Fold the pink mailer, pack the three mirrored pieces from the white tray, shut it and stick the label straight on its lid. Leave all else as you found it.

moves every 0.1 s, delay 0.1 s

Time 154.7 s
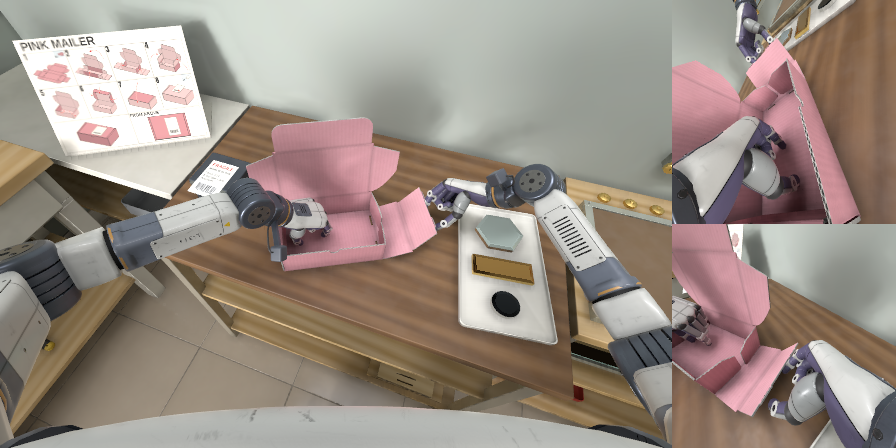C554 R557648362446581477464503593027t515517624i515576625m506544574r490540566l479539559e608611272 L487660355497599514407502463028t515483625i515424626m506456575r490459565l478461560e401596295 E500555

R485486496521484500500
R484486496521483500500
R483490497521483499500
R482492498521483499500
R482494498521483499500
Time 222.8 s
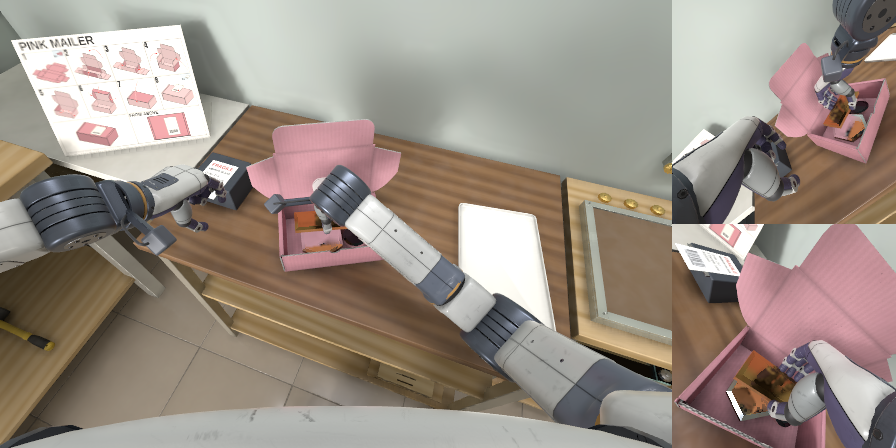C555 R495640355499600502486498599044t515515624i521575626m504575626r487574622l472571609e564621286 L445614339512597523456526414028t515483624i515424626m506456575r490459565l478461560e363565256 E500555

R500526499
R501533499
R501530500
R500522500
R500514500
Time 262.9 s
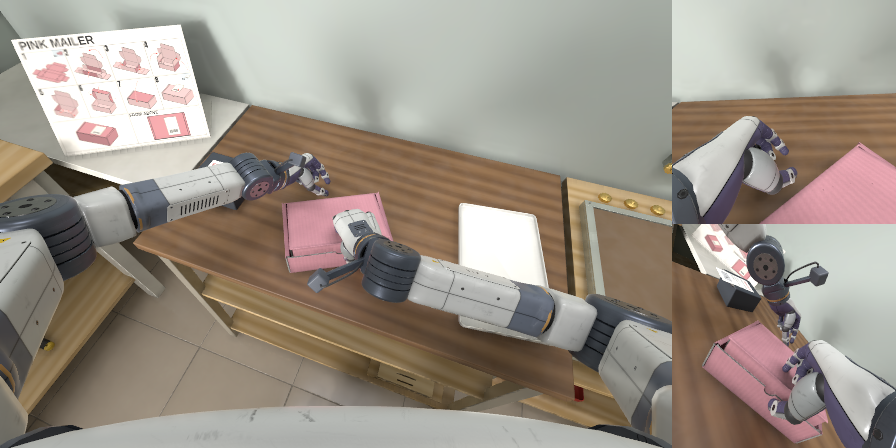C555 R505641339491596527470472591029t515517625i514579625m506543574r490540566l478539559e598612282 L495648385560580500488509401011t515471625i515435626m506457574r490460566l479461559e408586306 E500555

Ri500498500
R499501500499500499500i500497501 L499500501
R499502500496500499500 L497499503
R500506501494500498500i501496500 L484493501
R500510501492500497500 L463482496
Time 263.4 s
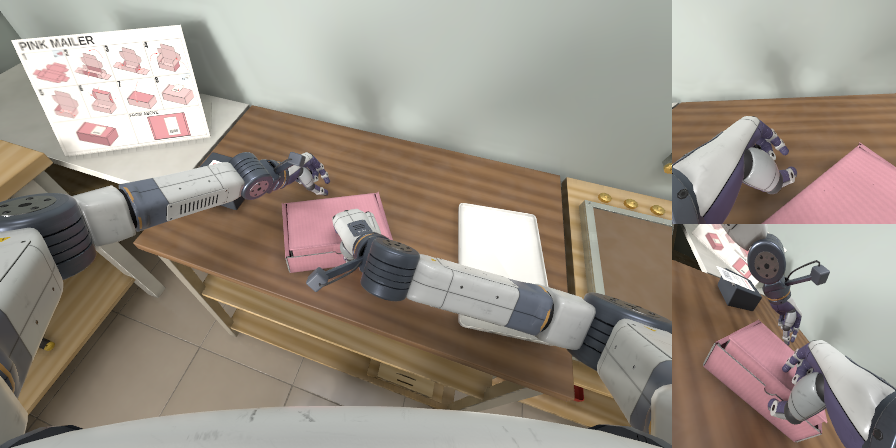C555 R505641339492596525470474592028t515517625i514579626m506543575r490540566l478539559e597611283 L494648386560580500488509401010t515471625i515435626m506457574r490460566l479461559e408585306 E500555

R499511500493500498500 L448474491
R499509499496500499500i500497500 L442471488
R500507498i500497500 L443473488503500501500e459470476
L444474491508499503500e462476471
R501498499i501496500 L448479495513498504500e467491467
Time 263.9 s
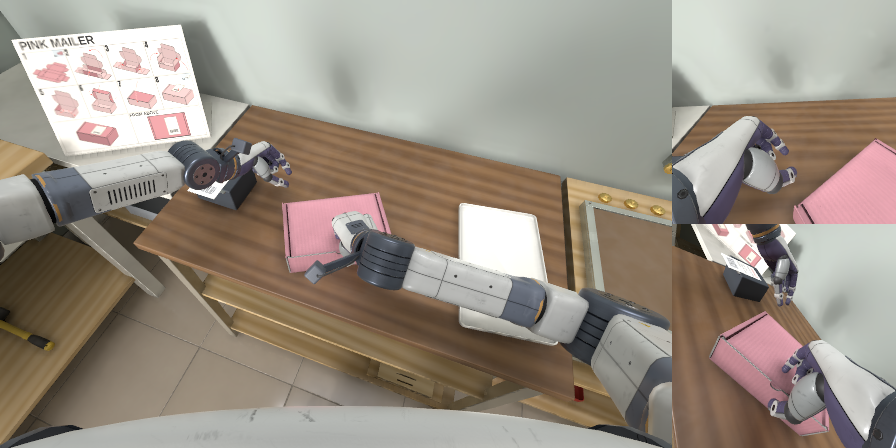C555 R505646339494598517470482594028t515517625i515577626m506543575r490540566l478539559e596611284 L469636382560580502489511401010t515471625i515435626m506457574r490460566l479461559e388572297 E500555

R500490500 L456486499518498505500e475512464
R504479505500499500500 L463491501521498506500
R515469515500497499500i500501500 L465492502523497507500
R525468524499492499500i499502500 L466493502525496507500
R526476526497484499500 L465494502525496507500
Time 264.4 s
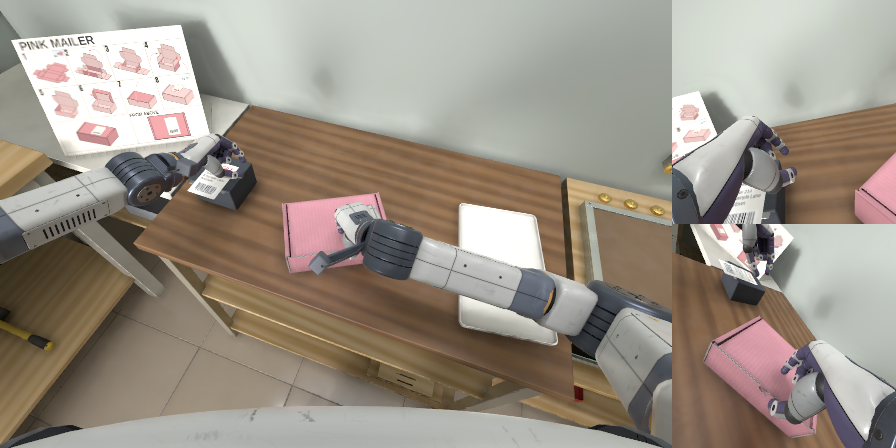C555 R509636342495599516466483593026t515517625i516574626m506543575r490540566l478539559e601604288 L443627383550579535490546412010t515471625i515435626m506457574r490460566l479461559e376584274 E500555

R523486525497478498500 L465497500525497507500
R519492522497475498500 L465501493525497507500
R516495520497475498500 L466509481524496506500
R515496519497476499500 L469517466523496506500
R515497518497476499500 L473527460521496505500
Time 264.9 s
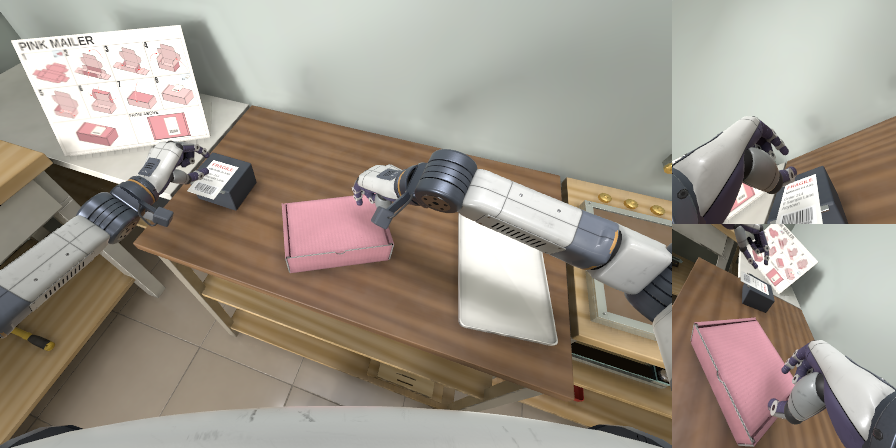C555 R520630354494599508431490572027t515517625i515576626m506543575r490540566l478539559e612588292 L424627379537561570486578439010t515471625i515435626m506457574r490460566l479461559e380605251 E500555

R516497519496476498500 L482542469516497504500
R515497519496476498500 L491546485510498502500
R515498520497475498500 L498531496
R515498520497475498500
R514496519497475498500
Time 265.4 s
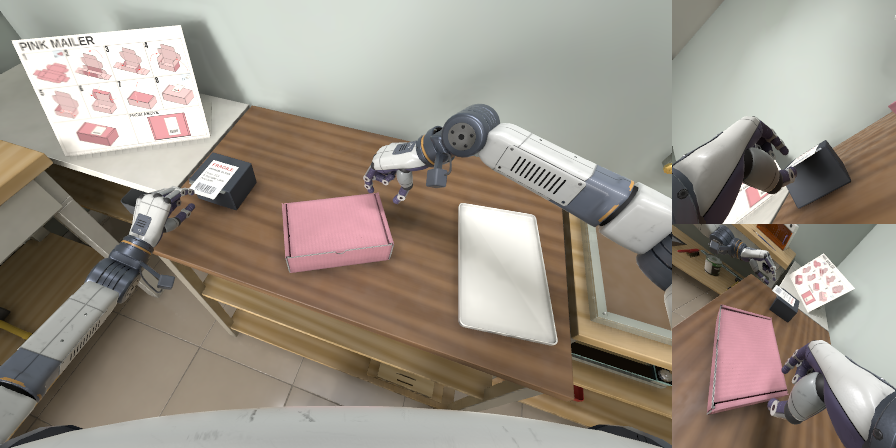C555 R528629363495600500408495540027t515517625i515576626m506543575r490540566l478539559e610582297 L417643368532547583483588456010t515471625i515435626m506457574r490460566l479461559e389615243 E500555

R514496518497475498500 L500500499
R515497518497475498500
R513498517498478498500
R507499510499487499500
hold
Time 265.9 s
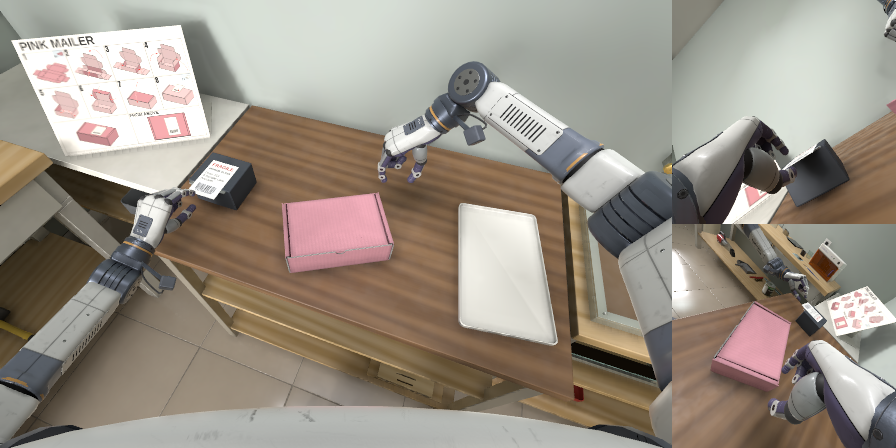C555 R536627373500600493400499494027t515517625i515576626m506543575r490540566l478539559e595578309 L418643368532547582484588456010t515471625i515435626m506457574r490460566l479461559e389615243 E500555

R501499499
hold
hold
R500501501
R500501501
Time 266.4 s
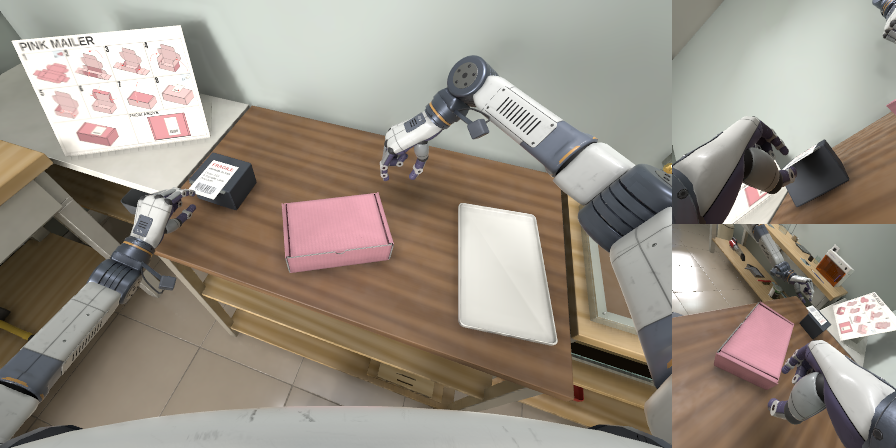C555 R536627374500600493400500493027t515517625i515576626m506543575r490540566l478539559e595578309 L418643368532547582484588456010t515471625i515435626m506457574r490460566l479461559e389615243 E500555

L500500501
hold
hold
L504502510500500501500t500497500i500503500
L507504518t500495500i500506500
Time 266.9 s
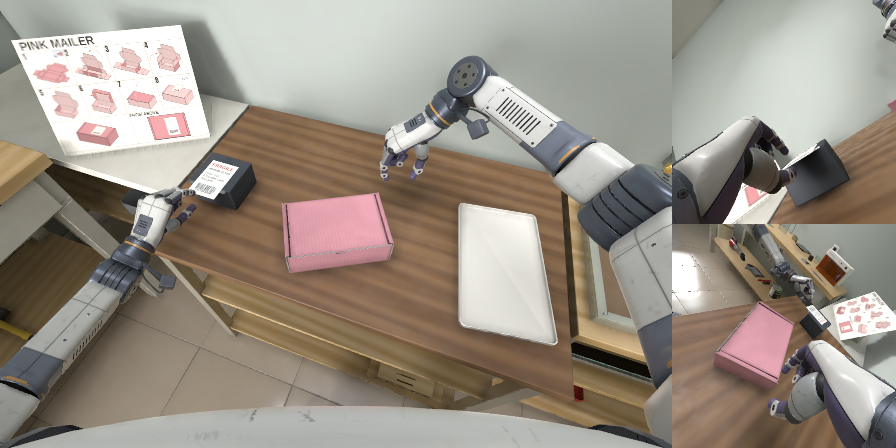C555 R536627374500600493400500493027t515517625i515576626m506543575r490540566l478539559e595578310 L418643370531547582483588456009t515471625i516436626m506457574r490460566l479461559e390615245 E500555

L507504520t500495500i500506500
L506504516t500495500i501506500
L504502510t500495500i501506500
L503502506t500495500i501506500
L501501503t500495500i501506500
